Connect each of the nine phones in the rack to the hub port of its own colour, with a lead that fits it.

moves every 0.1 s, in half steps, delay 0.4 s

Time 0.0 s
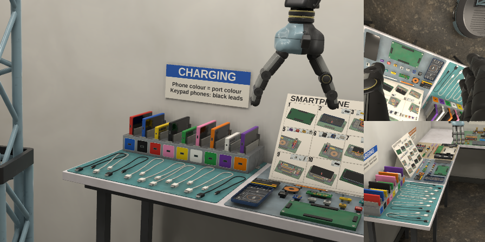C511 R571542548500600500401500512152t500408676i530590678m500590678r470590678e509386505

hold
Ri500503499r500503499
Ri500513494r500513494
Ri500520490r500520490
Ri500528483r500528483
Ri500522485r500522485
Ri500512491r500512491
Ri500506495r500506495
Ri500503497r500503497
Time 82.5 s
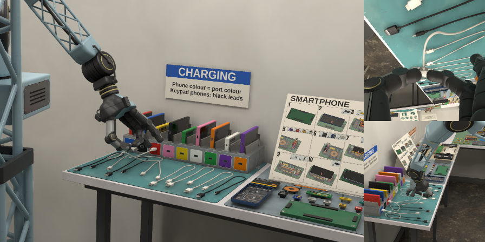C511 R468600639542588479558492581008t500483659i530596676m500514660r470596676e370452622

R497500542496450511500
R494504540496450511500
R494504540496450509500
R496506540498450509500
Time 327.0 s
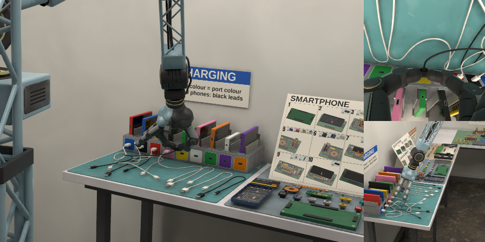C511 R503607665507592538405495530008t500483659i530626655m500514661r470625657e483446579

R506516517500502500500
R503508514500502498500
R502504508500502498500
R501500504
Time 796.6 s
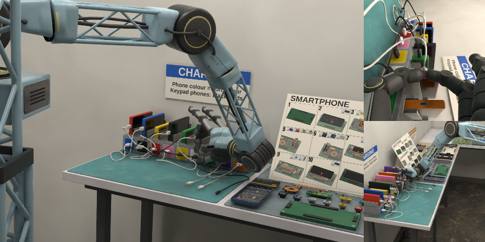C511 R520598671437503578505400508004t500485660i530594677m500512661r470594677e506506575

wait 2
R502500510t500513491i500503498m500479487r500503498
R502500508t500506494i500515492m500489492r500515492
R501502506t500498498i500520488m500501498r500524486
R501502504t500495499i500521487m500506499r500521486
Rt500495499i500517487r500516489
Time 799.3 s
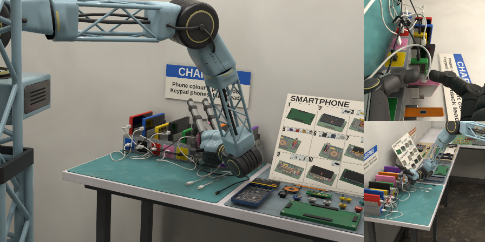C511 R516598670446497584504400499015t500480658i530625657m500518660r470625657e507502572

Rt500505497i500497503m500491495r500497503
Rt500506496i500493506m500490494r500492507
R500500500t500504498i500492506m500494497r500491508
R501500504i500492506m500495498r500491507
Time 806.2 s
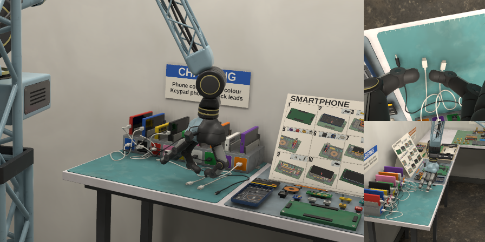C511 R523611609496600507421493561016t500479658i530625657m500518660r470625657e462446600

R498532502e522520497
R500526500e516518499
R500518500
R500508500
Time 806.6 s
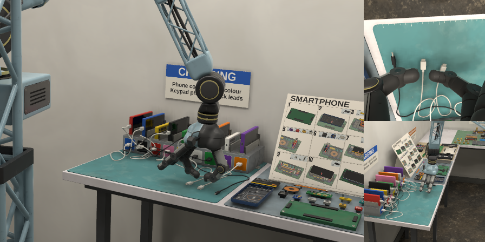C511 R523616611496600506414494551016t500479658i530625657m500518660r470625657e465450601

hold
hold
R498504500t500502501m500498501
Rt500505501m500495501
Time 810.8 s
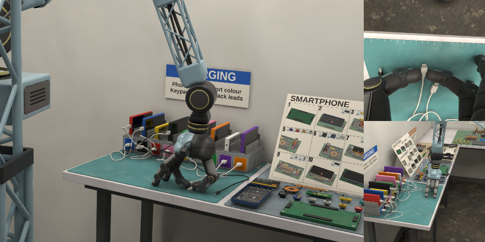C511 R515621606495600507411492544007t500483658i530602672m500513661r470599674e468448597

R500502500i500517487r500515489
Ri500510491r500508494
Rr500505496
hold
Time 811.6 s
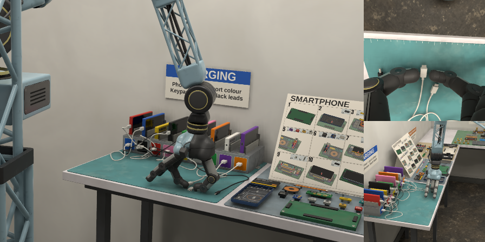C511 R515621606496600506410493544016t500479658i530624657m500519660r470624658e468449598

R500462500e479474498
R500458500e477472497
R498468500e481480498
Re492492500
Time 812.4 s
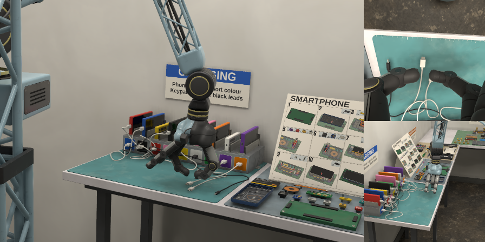C511 R515610606496600507410493544016t500479658i530625657m500519660r470625657e463441596

R498498500499518488500
R496496501502528481500
R496494501503538477500
R498492500505536476500
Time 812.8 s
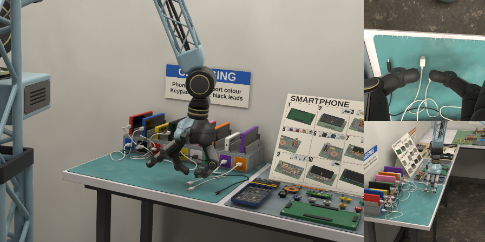C511 R515611606496600506410493544016t500479658i530625657m500519660r470625657e463441596

R496494501506532480500
R498494498505530483500
R498494498505530485500e549482441
R496494501507532484500e564486427
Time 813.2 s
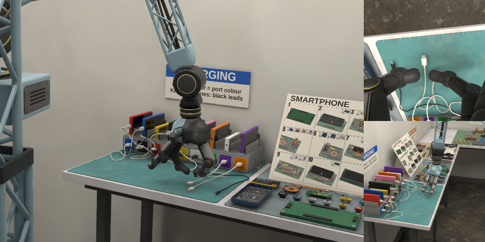C511 R515610607512599507423505564014t500480658i530625657m500518660r470625657e459436595

R500492500511536483500e560494434
R500492502513538483500e548502449
R497494505517542482500e541508461
R498492502520554479500
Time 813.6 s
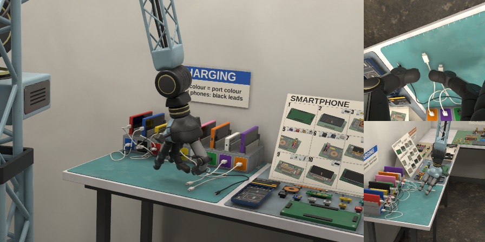C511 R514609606526596505441511580014t500480658i530625657m500518660r470625657e468432583

R498492500526564480500
R498494502529566482500
R500496502530566486500
R500496502531568491500
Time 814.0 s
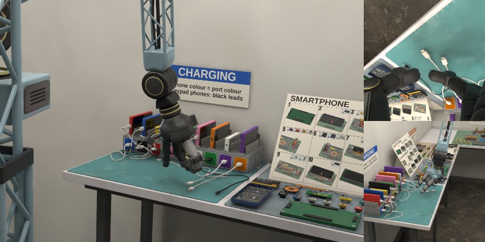C511 R515607606541591504471508595014t500480658i530625657m500518660r470625657e476433575

R500496502530568496500
R502498500528570498500
R502500502527570502500
R503502504524570507500e519510486
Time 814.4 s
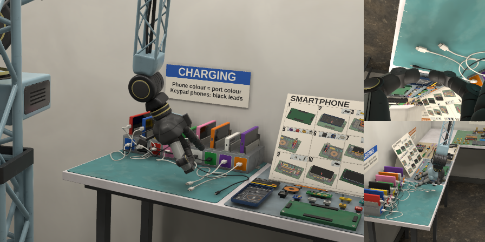C511 R515606607553585499521488597014t500480658i530625657m500518660r470625657e481437573

R503502504521570510500
R505504503517572513500e526516478
R505506503512572516500
R507508503506572519500e539534471
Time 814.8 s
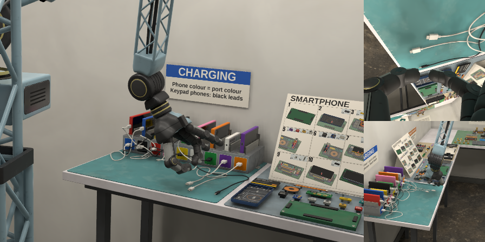C511 R515605607550586489566470569014t500480658i530625657m500518660r470625657e484439571

R507508503500572520500e545544472
R507510503494570522500e548558478
R507510503490566521500e546564486
R504512501486558519500e540566494
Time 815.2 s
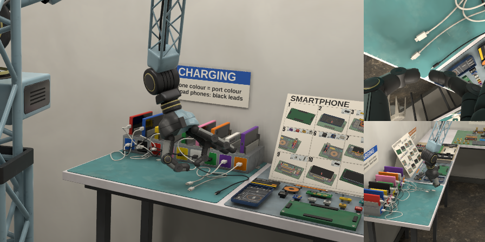C511 R516607607532592476594472520014t500480658i530625657m500518660r470625657e491444566

R502510502485546517500e529558500
R502508502488530513500e517544505
R502506500493516506500e509526504
R500504500496506503500
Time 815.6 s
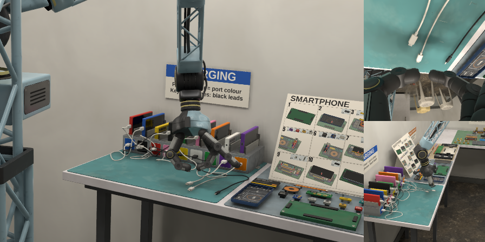C511 R517609608502593463595486471014t500480658i530625657m500518660r470625657e500457563

hold
hold
hold
R499506496
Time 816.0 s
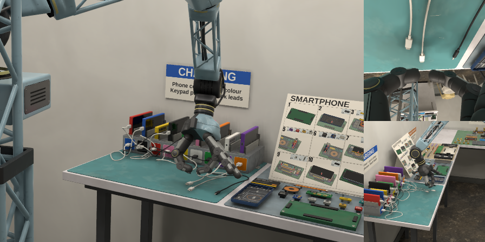C511 R517610608487590457588490453014t500480658i530625657m500518660r470625657e503463563

R499514494
R497524495500498500500
R497532496
R500534498
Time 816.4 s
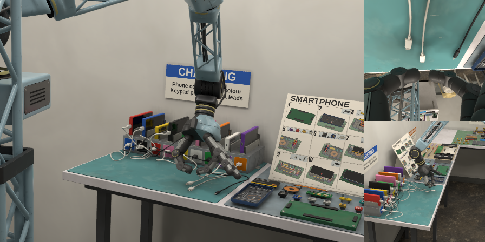C511 R517610608487589457588491453014t500480658i530625657m500518660r470625657e503463563

R502532500e505522505
R500524500e505518503
R498518500e504514501
Ri500502498e502506500
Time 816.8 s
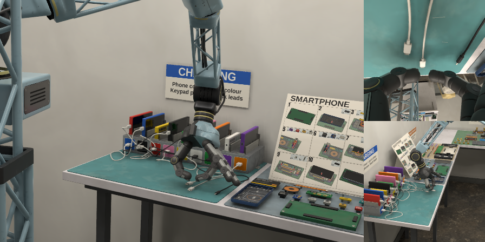C511 R516617607487589457588491454014t500480658i530625657m500518660r470625657e503468565

R502504500
hold
hold
Ri500501498
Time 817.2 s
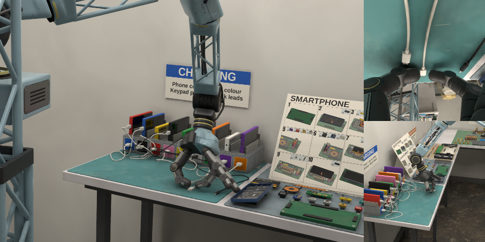C511 R516621607488589457588490454014t500480658i530625656m500518660r470625657e504471566

hold
R500502498t500503500i500499500m500497500
R497504496t500505500i500501499m500495500
Rm500495500
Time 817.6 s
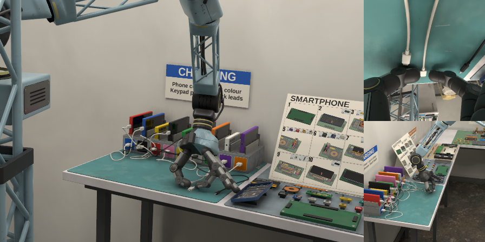C511 R516621607488589457588490454014t500480658i530625657m500518660r470625657e504470566

Rt500504500m500495500
R500502498500500500500t500503500m500495500
Rt500499500m500498499r500499501
Rt500502498i500500499m500494496r500495505
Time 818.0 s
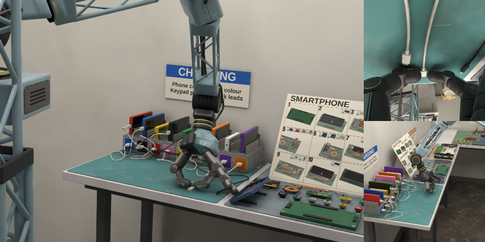C511 R516621607488590457588490454007t500484657i530621660m500514660r470625657e504471566

Rt500504497i500496503m500490494r500493506
Rt500505497i500493506m500490494r500493506
Rt500506497i500492506m500489494r500492506
Ri500492506r500492506
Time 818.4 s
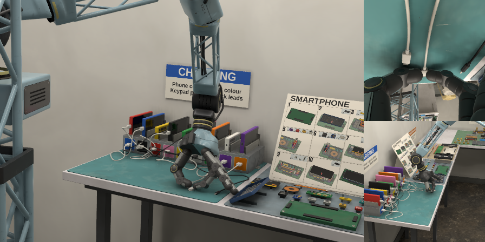C511 R516621607488590457588490454005t500484658i530621660m500513661r470624657e504470566

Ri500492506r500492506
Ri500492506r500492505
R500498500499500504500i500493505r500492505
R500490500497500505500
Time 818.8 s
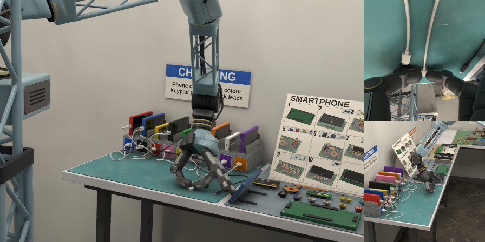C511 R516621607489590457588489454005t500484657i530615665m500512660r470614666e504470566

R498486500495500505500r500494503
R498482500495500505500
R498478500493502506500m500491495r500496502
R500478500493502504500t500504498m500494497r500495502
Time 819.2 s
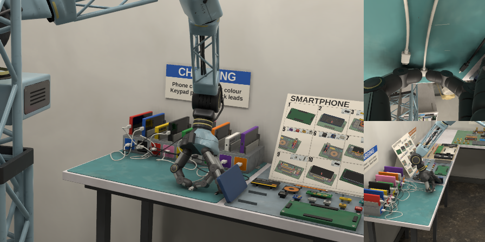C511 R516620606488589456588489454005t500484658i530611668m500512660r470605672e504470566

R500482500495500503500t500503499i500502498m500495498r500497501
R500488500496500503500i500503498e502502498
R500492500i500504497r500502499e504504497
R500496500498500500500t500503498i500506496
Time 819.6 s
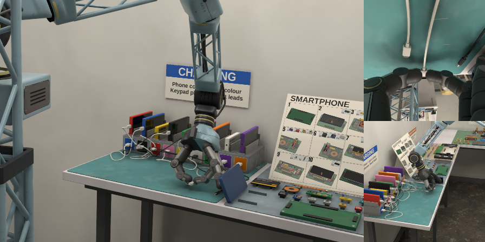C511 R516616606485586452588490454005t500484658i530606672m500512660r470599674e503470567

R500498500
hold
hold
R501486504t500505498m500493496r500501499
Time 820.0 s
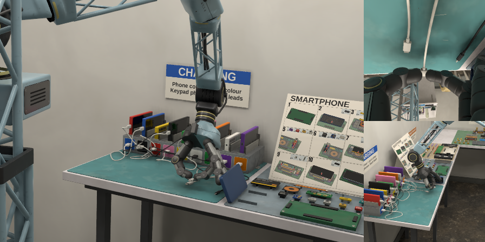C511 R516614607484585451589490454005t500484658i530606672m500512660r470598675e503470567

R500474508502498500500t500506497i500502499m500491495r500499500
R501468514511488496500i500501499r500498501
R502472518524476489500t500507496m500490494r500497502e486438474
R502474520535462482500i500499500m500489494e480418465
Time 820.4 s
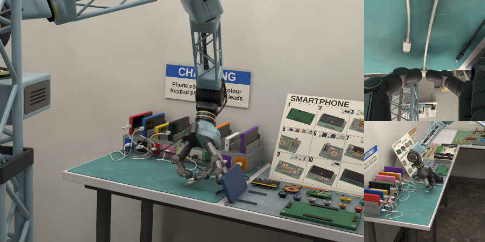C511 R516613607484585450589490455005t500484658i530608670m500512660r470599674e503469567

R501478522540452477500t500509495i500496502m500487492r500498501e472410465
R499482525540448475500t500510494i500494503m500485491e466412473
R499486523538446476500t500512493i500493504m500482489
R500488520531454481500t500513492i500494503m500480487r500499500e454434504
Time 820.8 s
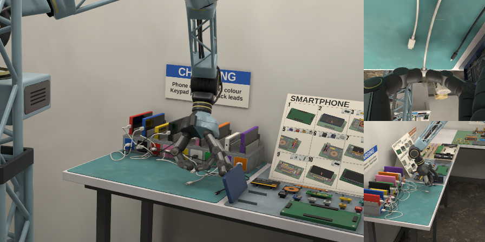C511 R517607611498593463594489469005t500484658i530608670m500512660r470596676e500457563

R499490516521464485500i500494503m500479487
R501492514518468486500
R501494512516470486500i500496502
R501494512514470489500
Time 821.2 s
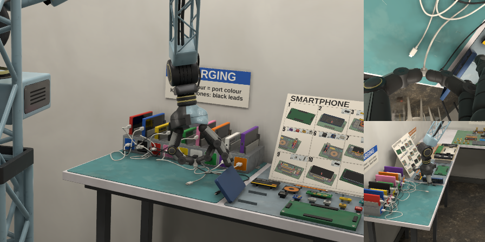C511 R518605616521597489598478499005t500484658i530602673m500512660r470595676e494444560

R502494512514472489500e510496478
R503496514514472489500e536512447
R502496512512472489500e553526430
R505494515514468487500e557530423
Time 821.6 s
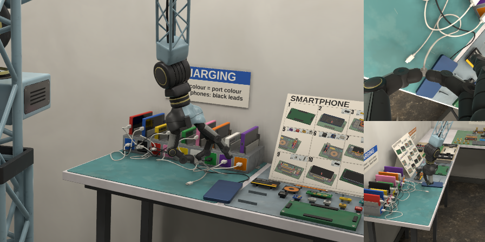C511 R518603619532594509592467521005t500484658i530596676m500512661r470594676e485434563

R506492519516462486500e555534421
R507492521518458486500e554540417
R507492523518454486500
R510492527519448484500
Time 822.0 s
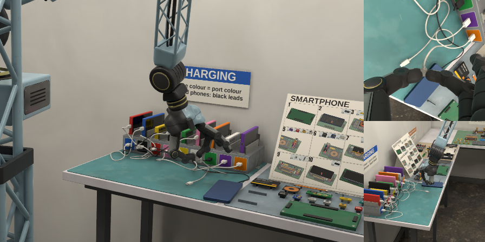C511 R519602623536590525582457537005t500484658i530596676m500512661r470594676e494438551

R510494529519446486500
R511494524518450490500e559586375
R510494520517458492500e556602368
R512494518517462494500e545604376
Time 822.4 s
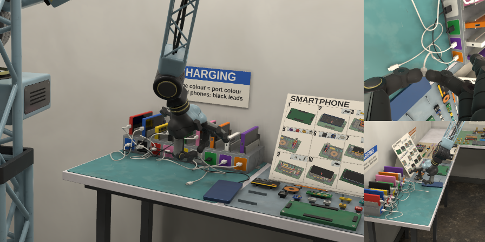C511 R519600628533584544564446554005t500484658i530596676m500512661r470594676e501444539

R513496522520458496500e536608388
R514496528524452497500e528612402
R516496529528448498500
R516496529531448502500
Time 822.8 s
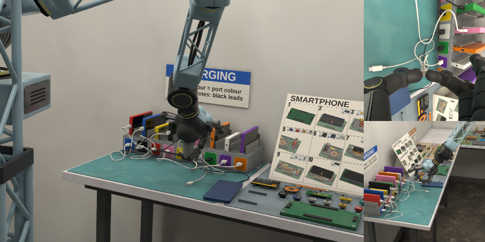C511 R520599633520575562539435566005t500484658i530596676m500512661r470594676e512459516

R514496530533450503500
R515498532534452505500
R515500532537456509500
R515502532537458513500
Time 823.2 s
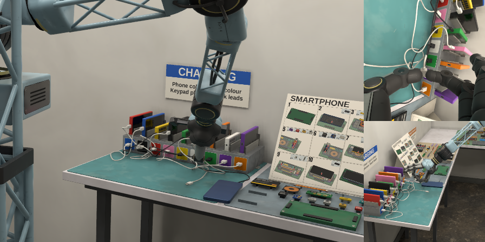C511 R523598641492561579511422562005t500484658i530596676m500512661r470594676e519484496

R515504532540462514500
R515504534542466516500e499616564
R513506534540470516500e495614585
R515506540536474515500e489596601
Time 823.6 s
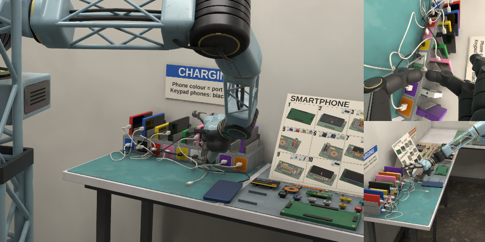C511 R524597646465542584498410544005t500484658i530596676m500512661r470594676e521500496

R513508542532480514500e485578612
R513506542519490510500e485540595
R512504538e490510568
R509500523e495500536
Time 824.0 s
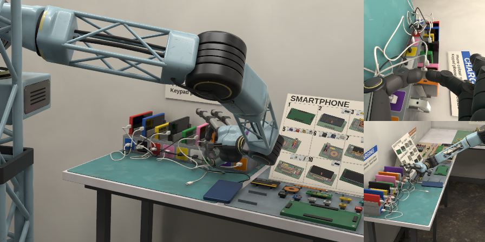C511 R527597653441514580500401517005t500484658i530596676m500512661r470594676e521523510

R504502507502502500500e498500511
hold
hold
hold
